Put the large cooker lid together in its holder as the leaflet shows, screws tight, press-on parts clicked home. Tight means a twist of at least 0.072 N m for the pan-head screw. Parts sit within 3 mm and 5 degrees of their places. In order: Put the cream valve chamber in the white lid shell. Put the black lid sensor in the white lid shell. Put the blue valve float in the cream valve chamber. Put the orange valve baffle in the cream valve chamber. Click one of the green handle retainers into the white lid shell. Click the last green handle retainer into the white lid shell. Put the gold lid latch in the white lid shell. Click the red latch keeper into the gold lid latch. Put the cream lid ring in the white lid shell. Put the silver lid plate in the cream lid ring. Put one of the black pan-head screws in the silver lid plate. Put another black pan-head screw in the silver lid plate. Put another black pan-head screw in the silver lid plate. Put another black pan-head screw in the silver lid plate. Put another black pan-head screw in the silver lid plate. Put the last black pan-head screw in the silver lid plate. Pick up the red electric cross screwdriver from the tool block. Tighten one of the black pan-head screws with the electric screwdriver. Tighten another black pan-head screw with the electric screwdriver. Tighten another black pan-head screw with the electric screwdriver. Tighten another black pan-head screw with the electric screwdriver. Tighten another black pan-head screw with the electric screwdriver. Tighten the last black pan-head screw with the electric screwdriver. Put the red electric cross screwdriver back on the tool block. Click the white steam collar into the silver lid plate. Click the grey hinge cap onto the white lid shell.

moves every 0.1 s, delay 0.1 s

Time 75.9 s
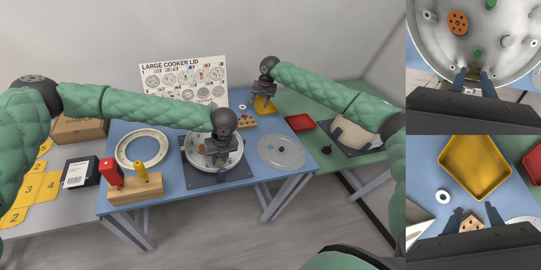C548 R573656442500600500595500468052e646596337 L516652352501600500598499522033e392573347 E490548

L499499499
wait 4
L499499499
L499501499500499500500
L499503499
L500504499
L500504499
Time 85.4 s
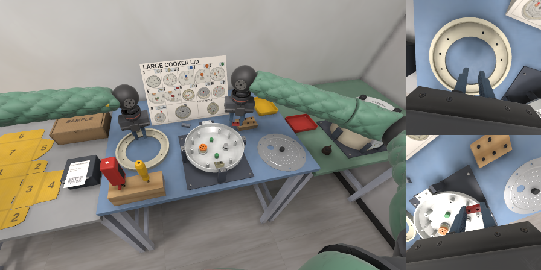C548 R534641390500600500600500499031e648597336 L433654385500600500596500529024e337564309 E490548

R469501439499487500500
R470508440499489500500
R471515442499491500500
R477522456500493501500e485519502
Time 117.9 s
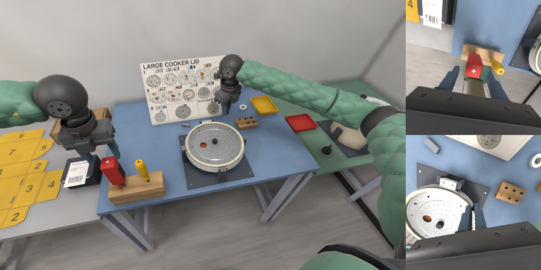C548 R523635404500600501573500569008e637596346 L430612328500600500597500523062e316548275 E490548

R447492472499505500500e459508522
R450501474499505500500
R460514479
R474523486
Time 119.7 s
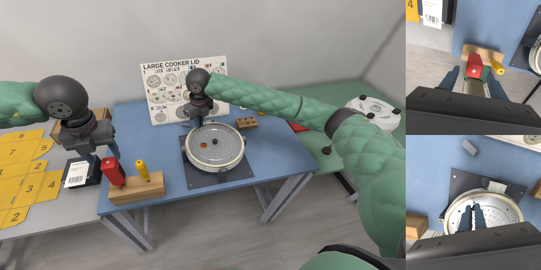C548 R497642391500600501578500563008e617605355 L430612328500600500597500523062e316548275 E490548

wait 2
R502499499
R503501499
R502502499
R501503499
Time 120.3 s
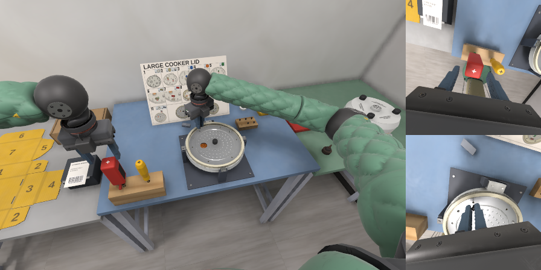C548 R497642391500600501578500563008e617605354 L430612328500600500597500523062e316548275 E490548

R501504499
R501505499
R501505499
R501504499
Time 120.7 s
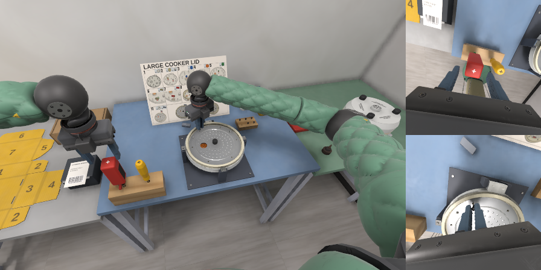C548 R497644391500600501578500563008e617606354 L430612328500600500597500523062e316548275 E490548

R501503499
R501504499
R501505499
R501499499
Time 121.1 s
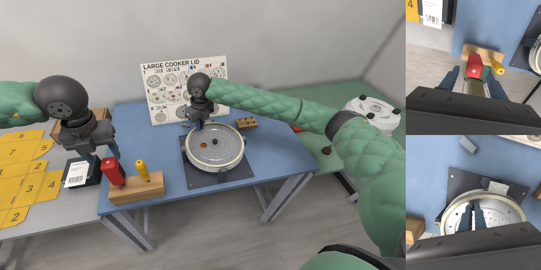C548 R497646391500600501578500562008e617607354 L430612328500600500597500523062e316548275 E490548

hold
hold
hold
hold
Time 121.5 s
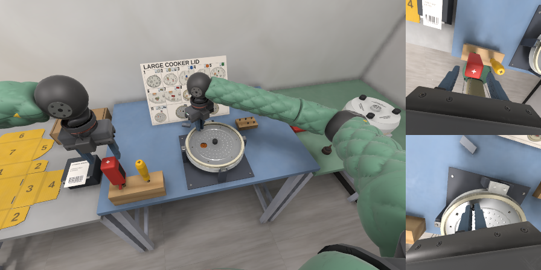C548 R497646391500600500578500563008e617607354 L430612328500600500597500523062e316548275 E490548

hold
hold
R501499500
hold
R501500500
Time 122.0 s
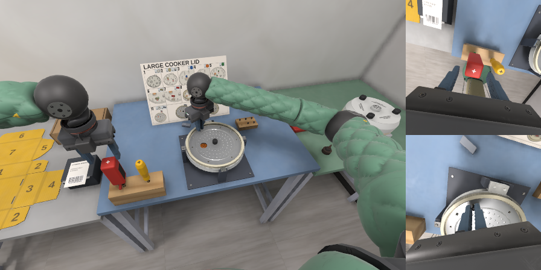C548 R497646391500600501578500563008e617607354 L430612328500600500597500523062e316548275 E490548

R501500499500500500500
R501500498
R502500498
hold
R503500499
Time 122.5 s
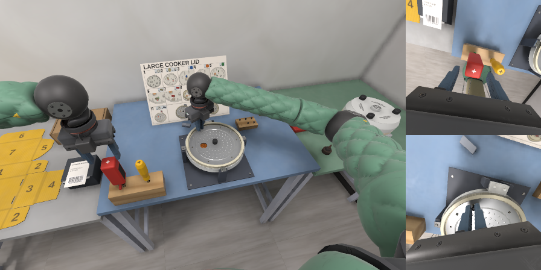C548 R497646391500600501578500563008e617607354 L430612328500600500597500523062e316548275 E490548

R502500500
hold
R500500500
hold
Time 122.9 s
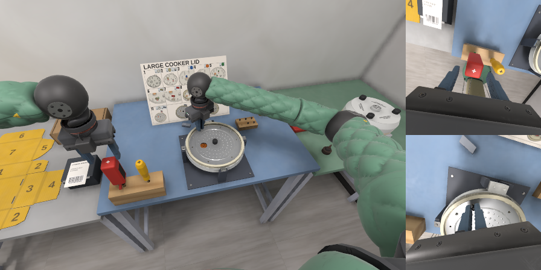C548 R498646391500600500578500563008e617607354 L430612328500600500597500523062e316548275 E490548

hold
R501500499
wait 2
R501496499
R501492499
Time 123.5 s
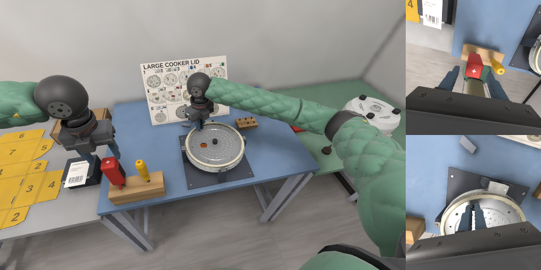C548 R497646391500600500578500563008e617607354 L430612328500600500597500523062e316548275 E490548

R501490499
R501490499
R501493499
hold
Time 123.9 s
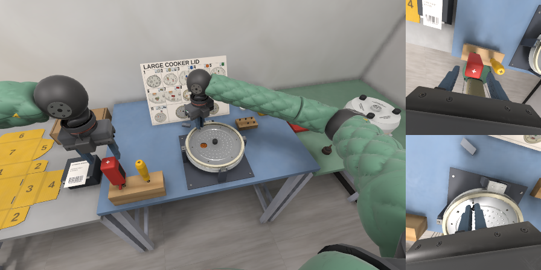C548 R497642391500600500578500562008e617606354 L430612328500600500597500523062e316548275 E490548

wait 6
R500499499
R500501499
R500503499
R501503499
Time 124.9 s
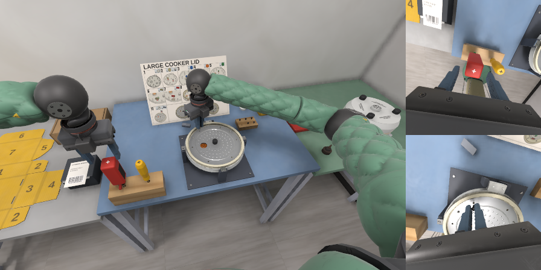C548 R497643391500600500578500563008e617606354 L430612328500600500597500523062e316548275 E490548

R501503499
R501504499
R501504499
R501504499
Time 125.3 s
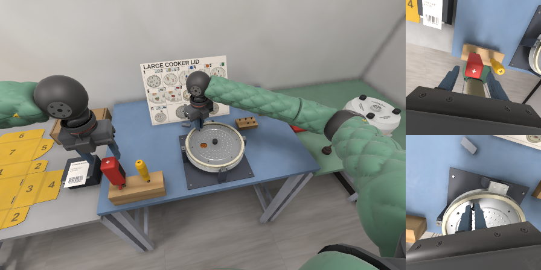C548 R497645391500600500578500563008e617607354 L430612328500600500597500523062e316548275 E490548

R501504499
R501504499
R501503499
R501503499
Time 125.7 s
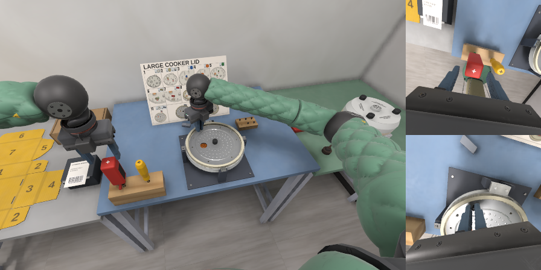C548 R497647391500600500578500562008e617607353 L430612328500600500597500523062e316548275 E490548

R501504499
R501504499
R501504499
R501503499
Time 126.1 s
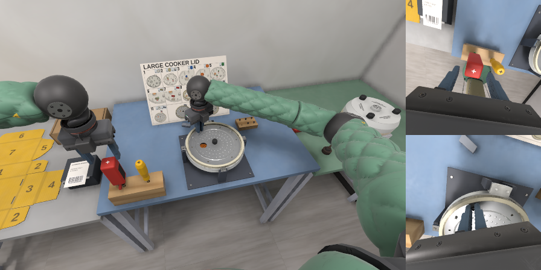C548 R497649391500600500578500562008e617608353 L430612328500600500597500523062e316548275 E490548

R501499499
hold
hold
hold
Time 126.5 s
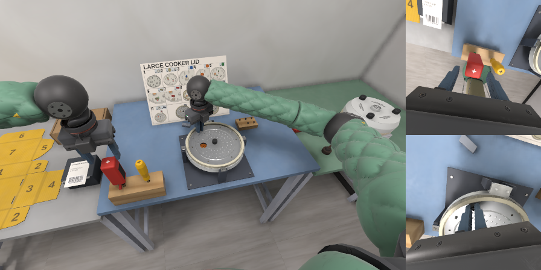C548 R497649391500600500578500562008e617608353 L430612328500600500597500523062e316548275 E490548

hold
hold
R501499499500500500510
R501499499500500500508
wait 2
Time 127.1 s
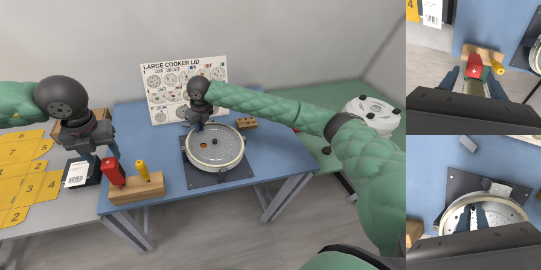C548 R497649391500600500578500562018e617608353 L430612328500600500597500523062e316548275 E490548

R501497499
R501491499
R503483500
R512473506500499500500
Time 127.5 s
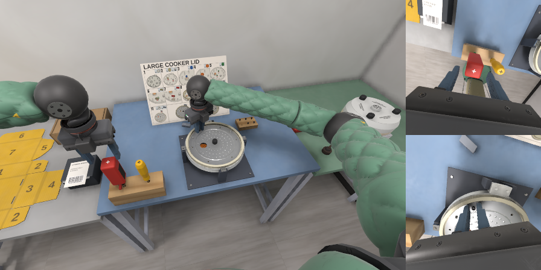C548 R497648391500600500578500563016e617608353 L430612328500600500597500523062e316548275 E490548

R523468514500498500507
R538473524500497500500
R549485530500496500500
R555497535500495500500
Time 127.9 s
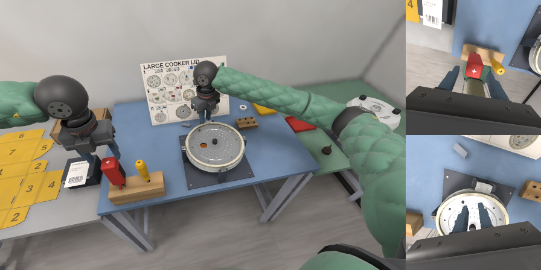C548 R506637397500600500576500565023e623601353 L430612328500600500597500523062e317548275 E490548

R556506536500495500500
R554515535500495500500e524492487
R553522534500494500500e521494487
R548528530500494500500
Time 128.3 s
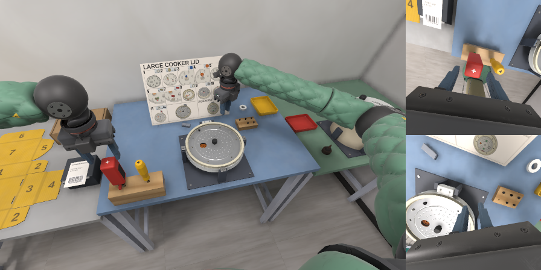C548 R528639412500600500571500570023e636596347 L430612328500600500597500523062e316548275 E490548

R543534527501496500500
R532536520501497500500
R520533511
R509523505
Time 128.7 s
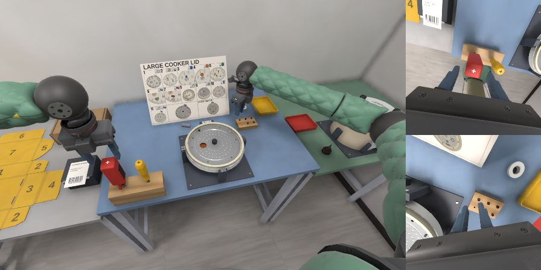C548 R546653424499600500566501575023e642598341 L430612328500600500597500523062e316548275 E490548

R502512501
R499503499
hold
hold
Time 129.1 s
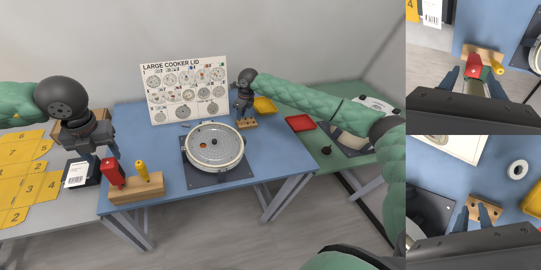C548 R548661425500600500566500575023e642600340 L430612328500600500597500523062e316548274 E490548

hold
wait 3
R499498499
hold
hold
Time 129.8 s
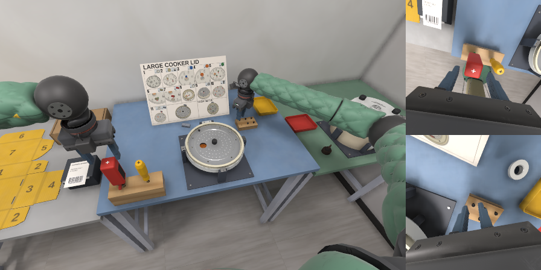C548 R548661425500600500566500575023e642600340 L430612328500600500597500523062e316548275 E490548

hold
R500503499
R500507499
R500508499
R500506499
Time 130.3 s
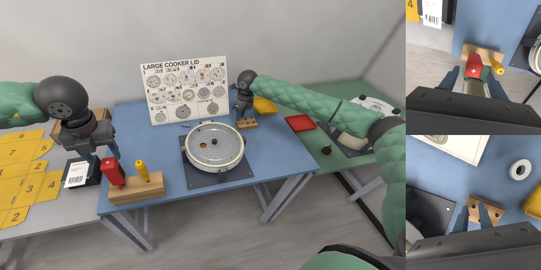C548 R548663426500600500566500575023e642601340 L430612328500600500597500523062e316548275 E490548

R500504498
R500502498
R500500499
hold
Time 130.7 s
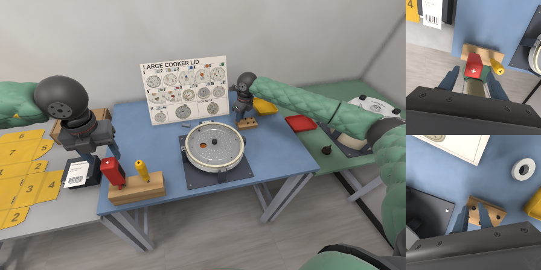C548 R548665425500600500566500575023e642602340 L430612328500600500597500523062e316548275 E490548

R500499499500499500477
hold
R500498499500500500500
R500498499
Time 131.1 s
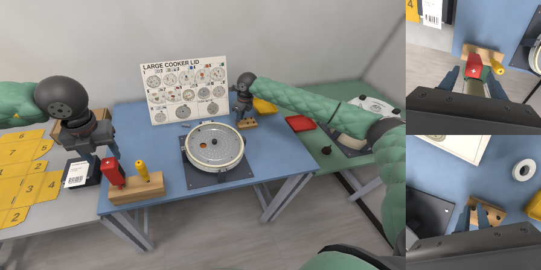C548 R548665425500600500566500576008e641602340 L430612328500600500597500523062e316548275 E490548

hold
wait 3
R500488499
R499477498
R492466491500498500500e498488508
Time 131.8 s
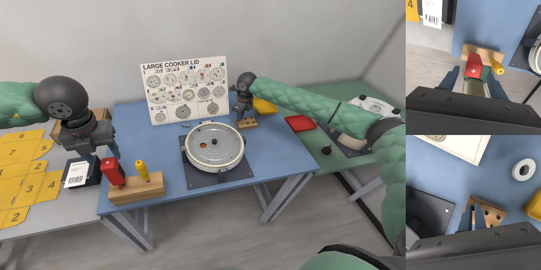C548 R548663425500600500566500575008e641601340 L430612328500600500597500523062e316548275 E490548

R484460483500495500500
R474460474500490500500
R466466466500486500500
R462471463500484500500
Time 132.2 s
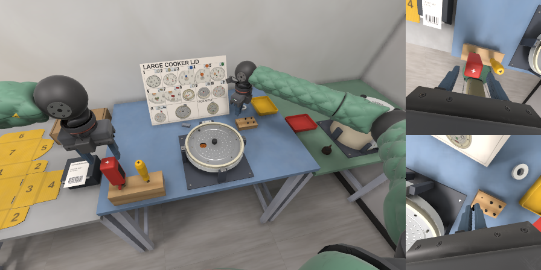C548 R541648419500600500560500580008e642596342 L430612328500600500597500523062e316548275 E490548

R460474461499482500500
R460477460499480500500
R459479459500479500500
R460482459500479500500e477499517
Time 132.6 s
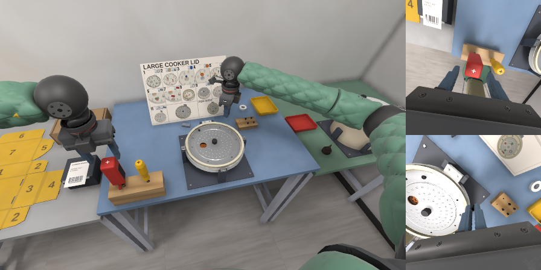C548 R525638403500600500537500593008e637595346 L430612328500600500597500523062e316548275 E490548

R458484458499479500500
R459487458499480500500
R458492458500482500500
R460500460500484501500
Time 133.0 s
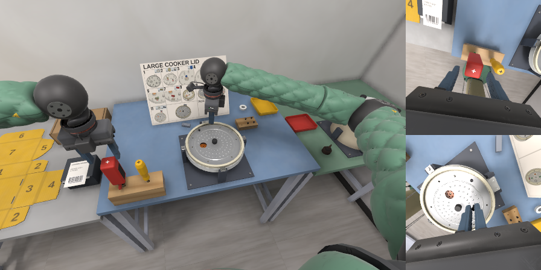C548 R507631386500600500507500600008e627595353 L430612328500600500597500523062e316548275 E490548

R462509462499486501500
R472519470500490500500
R483524481500494500500
R493520491
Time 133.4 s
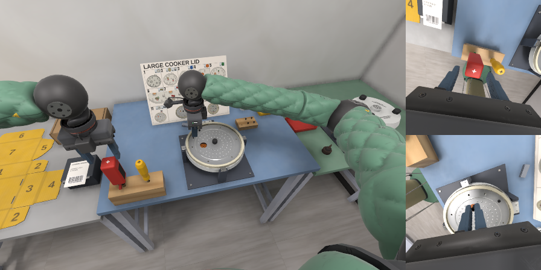C548 R492635371500600500487500599008e615600358 L430612328500600500597500523062e317548275 E490548

R499512497
hold
hold
R501499499
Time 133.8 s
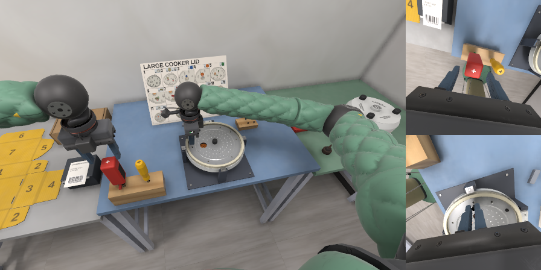C548 R490641369500600500485500599008e614603357 L430612328500600500597500523062e316548275 E490548

hold
hold
hold
hold
hold
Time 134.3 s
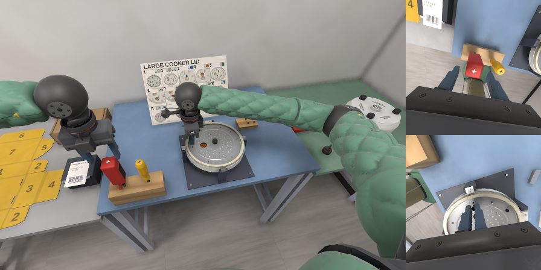C548 R490641369500600500485500599008e614603357 L430612328500600500597500523062e317548275 E490548

hold
R502499499
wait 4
R502499499
R502500498
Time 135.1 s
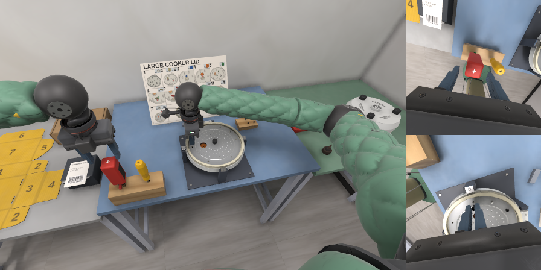C548 R490641369500600500485500599008e614603357 L430612328500600500597500523062e316548275 E490548

R501502498
R501504499
R501505499
R501504499
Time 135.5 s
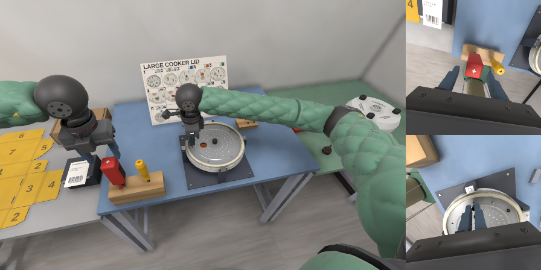C548 R490643368500600500485500599008e615604356 L430612328500600500597500523062e316548275 E490548

R501504499
R501504499
R501504499
R501504499
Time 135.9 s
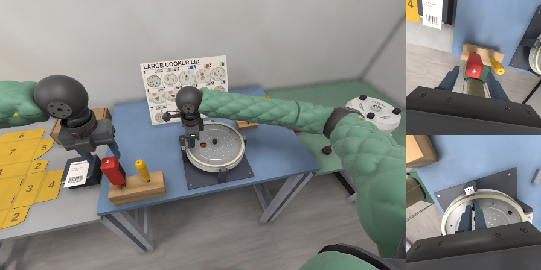C548 R490645368500600500485500599008e615605356 L430612328500600500597500523062e316548275 E490548

R501504499
R501504500
R502503500
R502504499
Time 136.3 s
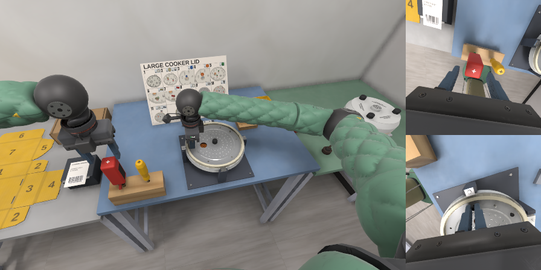C548 R490647368500600500485500599008e615606355 L430612328500600500597500523062e316548275 E490548

R501504499
R501499499
hold
hold
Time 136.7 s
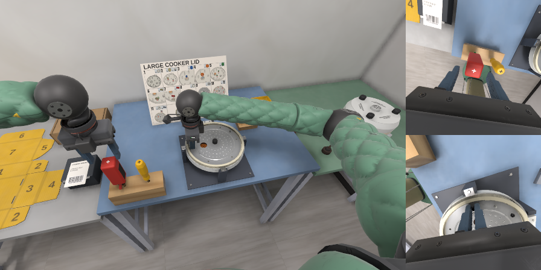C548 R490648369500600500485500599008e615606355 L430612328500600500597500523062e316548275 E490548

hold
hold
hold
R501499499500500500510
R501499499500500500508
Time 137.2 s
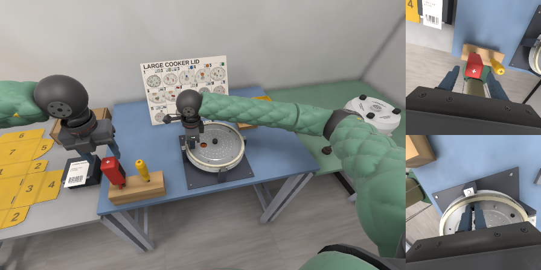C548 R490648368500600500485500599008e615606355 L430612328500600500597500523062e316548275 E490548

hold
hold
R501497499
R501491499
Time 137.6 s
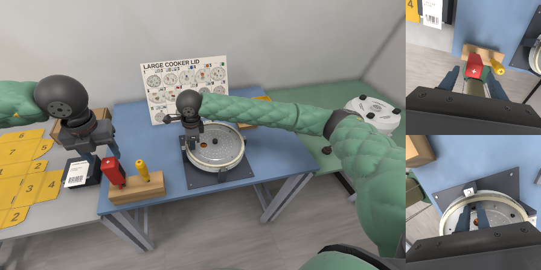C548 R490648368500600500485500599016e615606355 L430612328500600500597500523062e317548275 E490548

R503484501
R511474507500504500500
R522468514500509500507
R535473524500516500500
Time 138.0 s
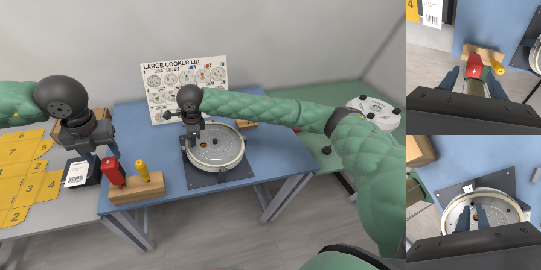C548 R492642370500600500487500599016e616604356 L430612328500600500597500523062e317548275 E490548

R546481532500524500500
R551491536500530500500
R552497537500533500500
R551503537501536500500
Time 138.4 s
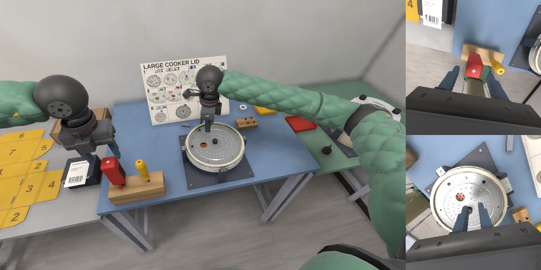C548 R509634382500600500519500598023e629598351 L430612328500600500597500523062e316548275 E490548

R550507537501538500500e526497482
R548511535500537500500e523498483
R550515535500538500500
R548519534500536500500
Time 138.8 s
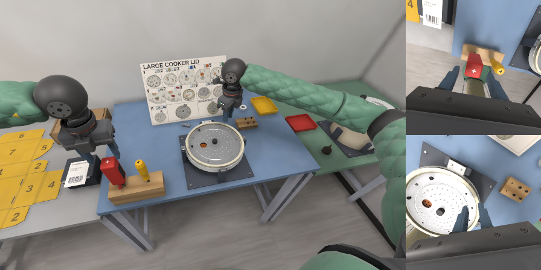C548 R529637398499600500567501574023e642596342 L430612328500600500597500523062e316548275 E490548

R546521533501533500500
R544526531501530499500
R539529528501525499500
R528532520500518500500
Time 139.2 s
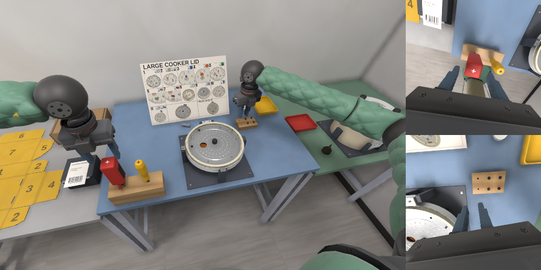C548 R549647413500600500594500533023e649598335 L430612328500600500597500523062e316548275 E490548

R517530512500510500500
R507521505501504500500e496506501
R502510501
hold
